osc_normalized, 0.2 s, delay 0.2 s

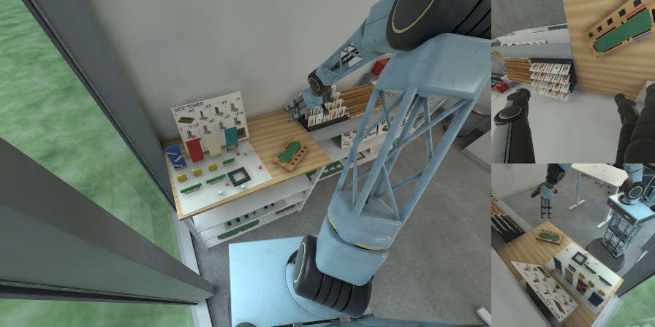R 779 -219 344, 49 -26 -83, -6 94 -33, 152, tips 0 -93 176, 30 125 156, 0 90 178, -30 125 156. Camera 14 196 928, 60 -6 -80, -10 -100 0

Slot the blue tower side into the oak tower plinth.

[0.068, 0.099, 0.027, -0.046, -0.075, 0.202, -1.00, 0.000, 0.000, 0.000, 0.000, 0.000, 0.000, 0.000, 0.000, 0.000, 0.000, 0.000, 0.000]
